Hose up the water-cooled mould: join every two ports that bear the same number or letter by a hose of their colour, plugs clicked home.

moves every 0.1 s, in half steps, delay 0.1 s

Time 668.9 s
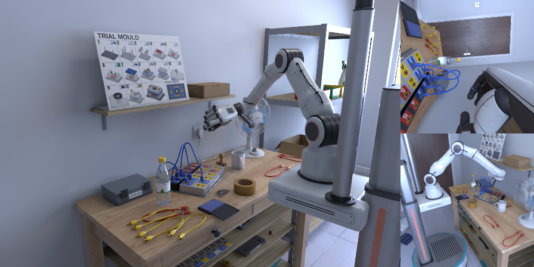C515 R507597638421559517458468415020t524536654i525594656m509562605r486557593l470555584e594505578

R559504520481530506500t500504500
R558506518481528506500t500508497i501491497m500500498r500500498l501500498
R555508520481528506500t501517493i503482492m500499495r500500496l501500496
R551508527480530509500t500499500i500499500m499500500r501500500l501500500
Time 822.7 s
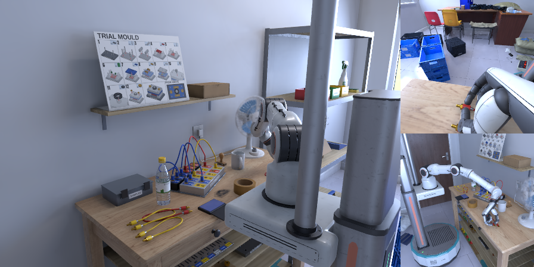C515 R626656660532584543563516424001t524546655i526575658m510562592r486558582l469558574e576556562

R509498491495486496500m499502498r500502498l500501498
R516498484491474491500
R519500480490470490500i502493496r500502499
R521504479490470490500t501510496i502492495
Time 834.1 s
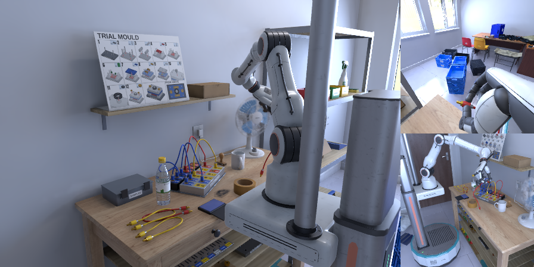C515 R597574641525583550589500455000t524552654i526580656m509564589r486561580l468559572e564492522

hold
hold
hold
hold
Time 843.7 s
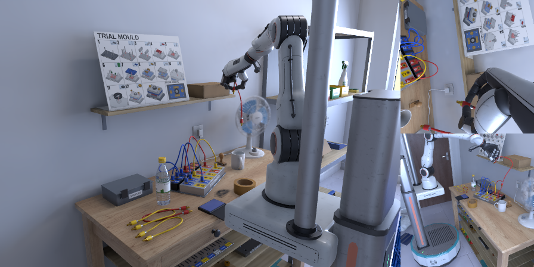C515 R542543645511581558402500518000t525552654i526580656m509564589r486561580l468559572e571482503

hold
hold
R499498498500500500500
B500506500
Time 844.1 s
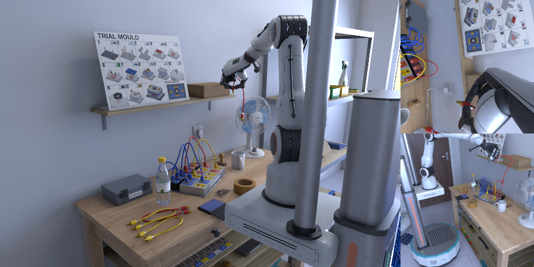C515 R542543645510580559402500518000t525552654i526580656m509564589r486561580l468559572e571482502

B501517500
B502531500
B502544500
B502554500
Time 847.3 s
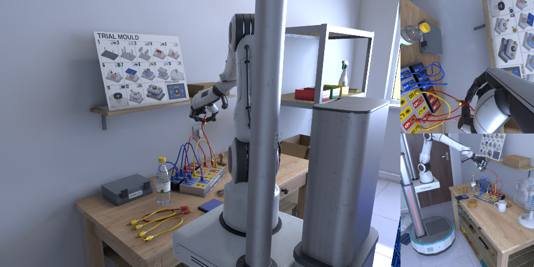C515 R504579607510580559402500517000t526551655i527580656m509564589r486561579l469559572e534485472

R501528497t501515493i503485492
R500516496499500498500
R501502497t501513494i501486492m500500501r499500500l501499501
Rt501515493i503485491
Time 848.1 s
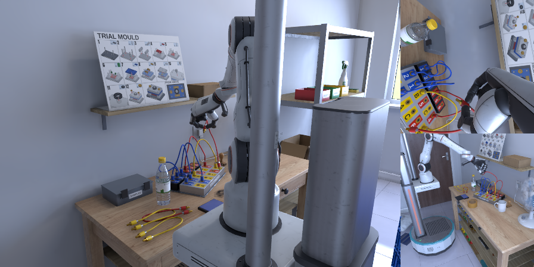C515 R504586607511580558402500517000t527551655i527580656m509564588r485562578l468559572e533486475

hold
hold
hold
hold
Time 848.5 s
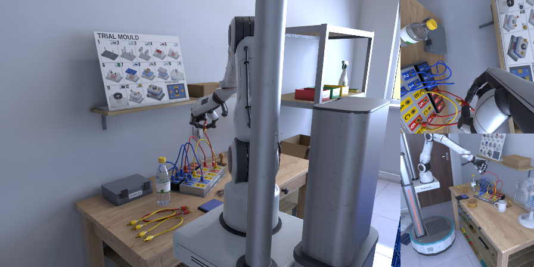C515 R504586607511580558402500517000t527551655i528580656m509564588r485562578l468559572e533486475

hold
hold
hold
hold
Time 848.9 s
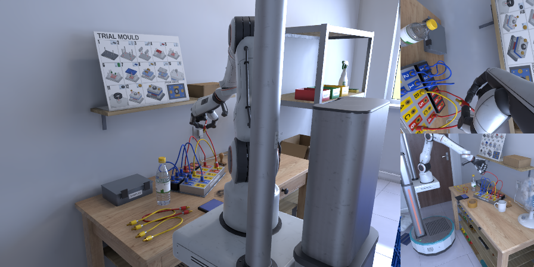C515 R504586607511580558402500517000t527551655i528580656m509564588r485562578l468559572e533486475

hold
hold
hold
hold
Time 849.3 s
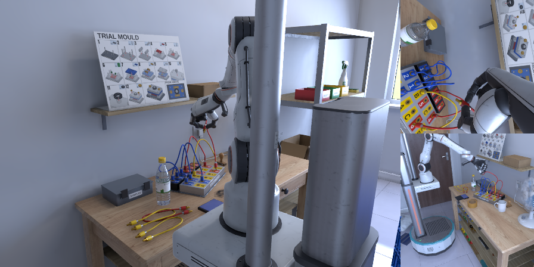C515 R504586607511580558402500517000t527551655i528580656m509564588r485562578l468559572e533486475

hold
hold
hold
hold
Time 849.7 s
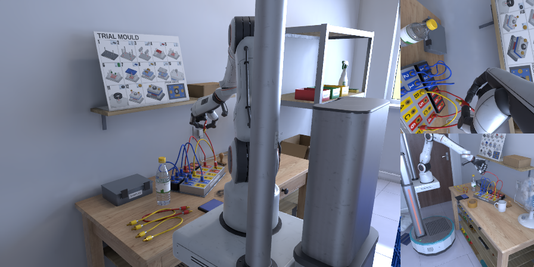C515 R504586607511580558402500517000t527551655i528580656m509564588r485562578l468559572e533486475

hold
hold
hold
hold
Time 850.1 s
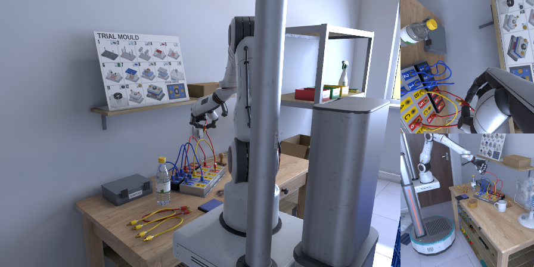C515 R504586607511580558402500517000t527551655i528580656m509564588r485562578l468559572e533486475

hold
hold
hold
hold
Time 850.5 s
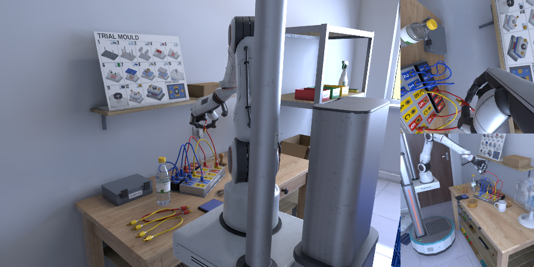C515 R504586607511580558402500517000t527551655i528580656m509564588r485562578l468559572e533486475

hold
hold
hold
hold
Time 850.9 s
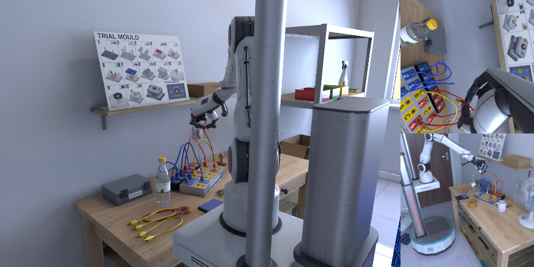C515 R504586607511580558402500517000t527551655i528580656m509564588r485562578l468559572e533486475

hold
hold
hold
hold
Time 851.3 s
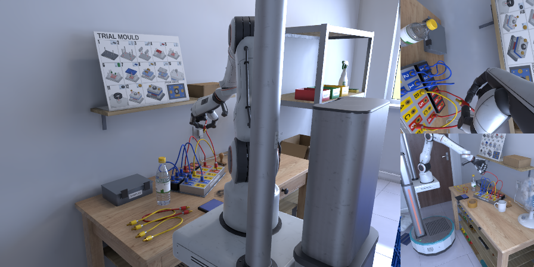C515 R504586607511580558402500517000t527551655i528580656m509564588r485562578l468559572e533486475

hold
hold
Rt500514493i501487493r500500501
hold
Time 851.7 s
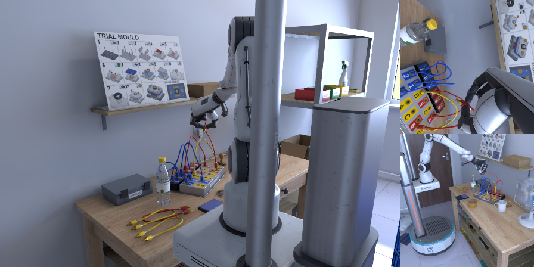C515 R504586607511580558402500517000t527551655i528580656m509564588r485562578l468559572e533486475

hold
hold
hold
hold
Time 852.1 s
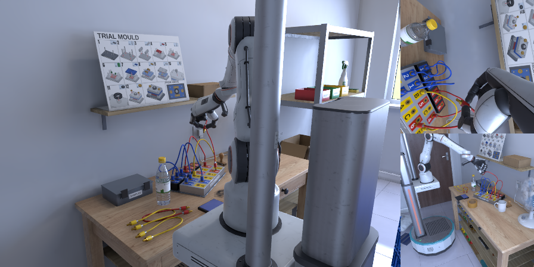C515 R504586607511580558402500517000t526551655i526580656m509564588r485562579l468559572e533486475

hold
hold
hold
hold
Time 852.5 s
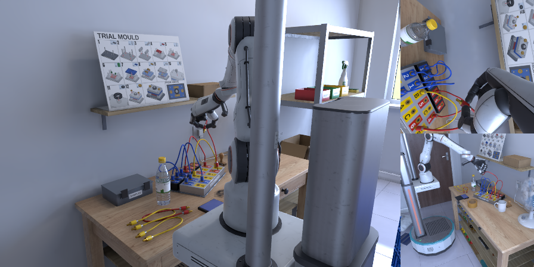C515 R504586607511580558402500517000t526551655i526580656m509564588r485562579l468559572e533486475

hold
hold
hold
hold
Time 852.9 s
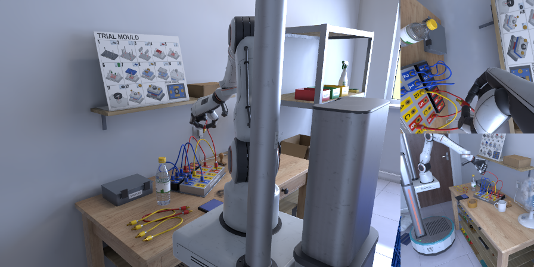C515 R504586607511580558402500517000t526551655i526580656m509564588r485562579l468559572e533486475

hold
hold
hold
hold
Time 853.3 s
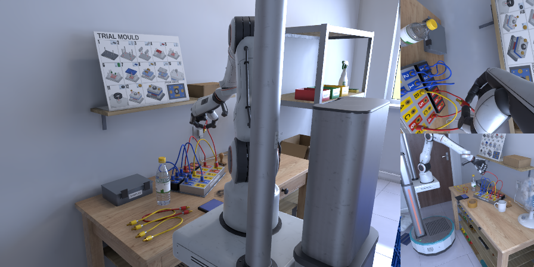C515 R504586607511580558402500517000t526551655i526580656m509564588r485562579l468559572e533486475

hold
hold
hold
hold
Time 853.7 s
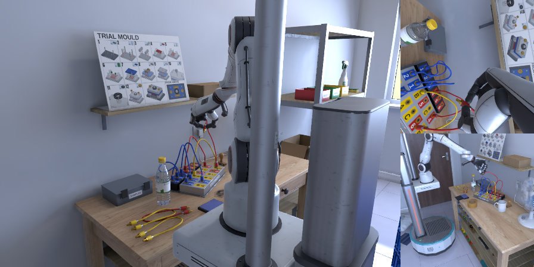C515 R504586607511580558402500517000t526551655i526580656m509564588r485562579l468559572e533486475

hold
hold
hold
hold
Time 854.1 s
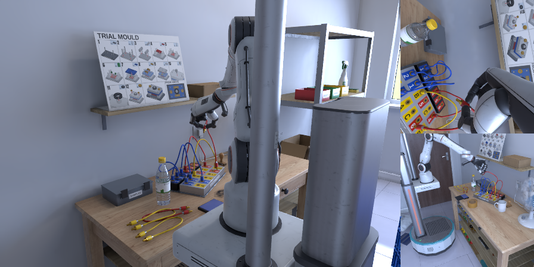C515 R504586607511580558402500517000t526551655i526580656m509564588r485562579l468559572e533486475

hold
hold
hold
Rt499514492
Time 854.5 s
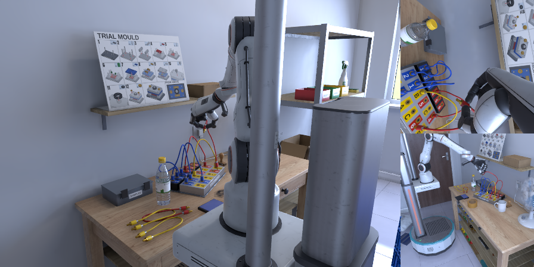C515 R504586607511580558402500517000t526551655i526580656m509564588r485562579l468559572e533486475

hold
hold
hold
hold
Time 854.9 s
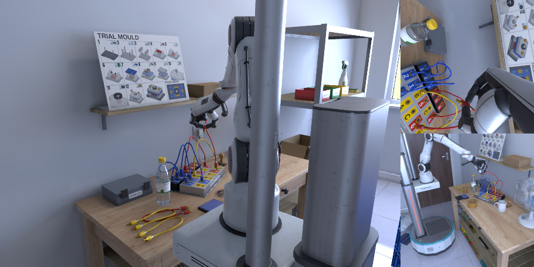C515 R504586607511580558402500517000t526551655i526580656m509564588r485562579l468559572e533486475

hold
hold
hold
hold
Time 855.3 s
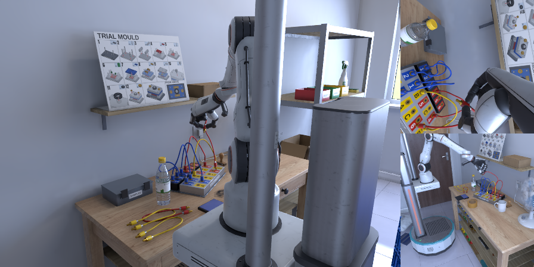C515 R504586607511580558402500517000t526551655i526580656m509564588r485562579l468559572e533486475

hold
hold
hold
hold
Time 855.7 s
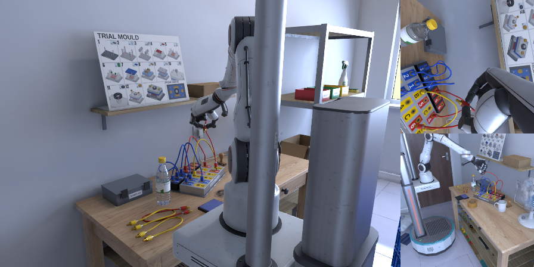C515 R504586607511580558402500517000t526551655i526580656m509564588r485562579l468559572e533486475

R498510508
R497522520
R496528534
R496524546
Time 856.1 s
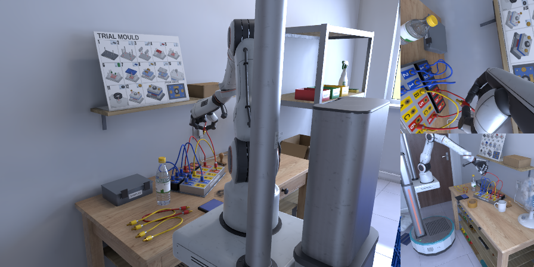C515 R503590611511581558402500517000t526551655i526580656m509564588r485562579l468559572e533488478

R494522551t500516491i502486492
R493522554t500519489i503483490
R493522554503498501500t501522488i504480488
R492520552505496502500t502525486i505477486
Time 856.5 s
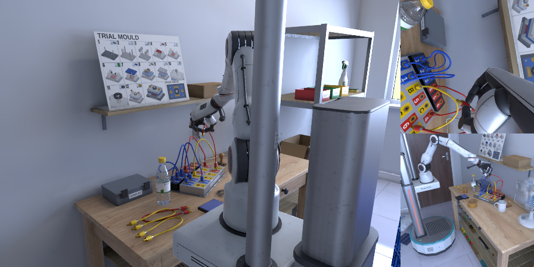C515 R502595622511581558401501517000t525551655i526580656m509564588r485562579l468559572e532495489

R492520552509494500500t502527483i505475483
R492520552512490500500t503530481i506472481
R491520550513486499500
R492522552516486500500
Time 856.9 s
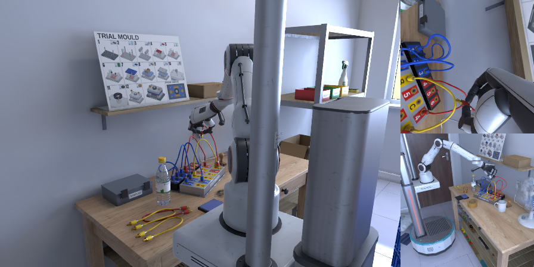C515 R500601635507578563401500511000t525552655i526580656m509564588r485562579l468559572e532504499

R491522550516484500500
R491524550516482500500
R489524550516484500500
R487528546516484500500
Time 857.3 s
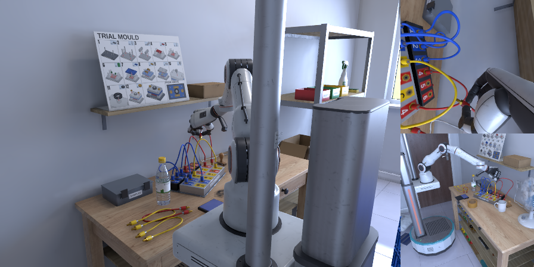C515 R498606647499571571400500499000t525552655i526580656m509564588r485562579l468559572e533515509

R485532543514486501500
R484538536512488500500
R480544527509492500500t504531481i507470480
R475548514507496501500
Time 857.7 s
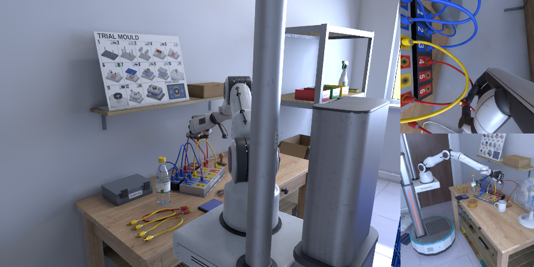C515 R494614657492565576401500489000t525552655i526580657m509564588r485562579l468559572e533530518

R474550498
R474550487503498501500
R476550477
R477550474
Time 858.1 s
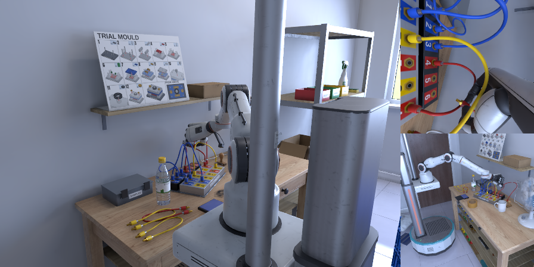C515 R488626657491563577401500488000t525552655i526580657m509564588r485562579l468559572e531538520

R474548473
R475546475
R481542478
R488534486
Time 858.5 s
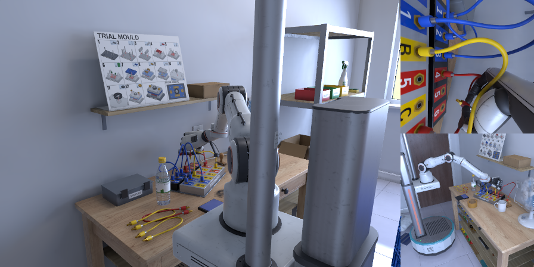C515 R482636652491563577401500488000t525552655i526580657m509564588r485562579l468559572e528539521

R492530490
R496522493
R500510496
hold
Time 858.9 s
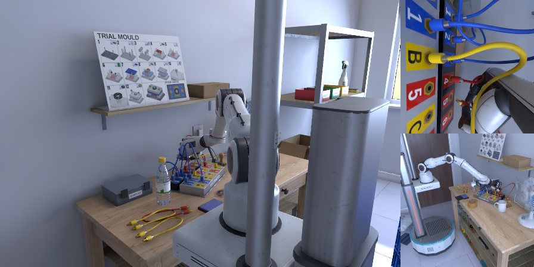C515 R481642650491563577401500488000t525552655i526580657m509564588r485562579l468559572e527541521

hold
R503504494503498496500
R503510489503496494500
R503510489503496496500
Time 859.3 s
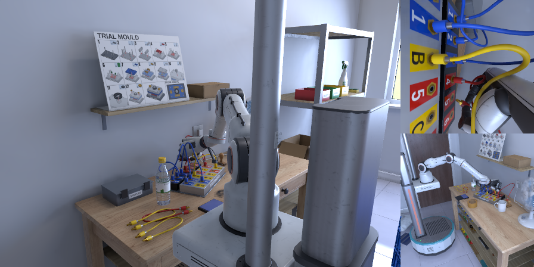C515 R481643650492563577401502487000t525552655i526580657m509564588r485562579l468559572e527541521

R503510494
R503510494
R503510494
R502506492
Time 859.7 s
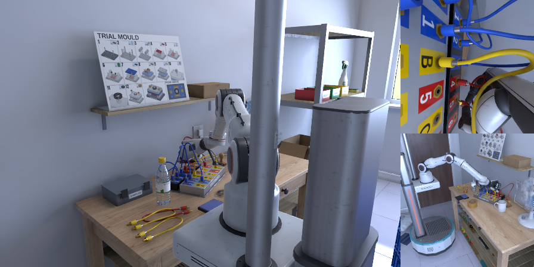C515 R481646648491564577401503486000t525552655i526580657m509564588r485562579l468559572e527542521

R503504489
R504504486
R503504485
R503504485t504532480i507469479
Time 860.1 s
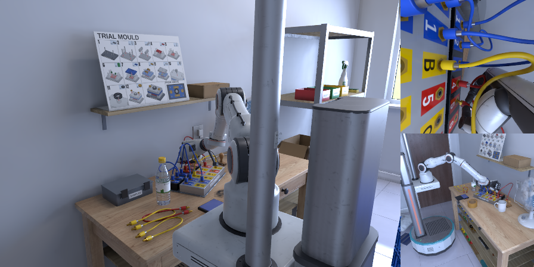C515 R481646647491563577401503487000t525552655i526580657m509564588r485562579l468559572e527540521

R504504482
R505508479
R504510477
hold
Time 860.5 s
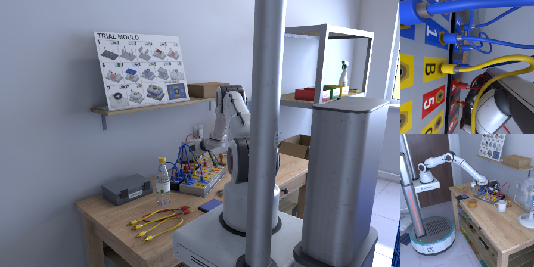C515 R481646645491563577401503487000t523552655i525581658m509564588r485562579l468559572e527538520

Rt507532479i508467476
hold
hold
hold
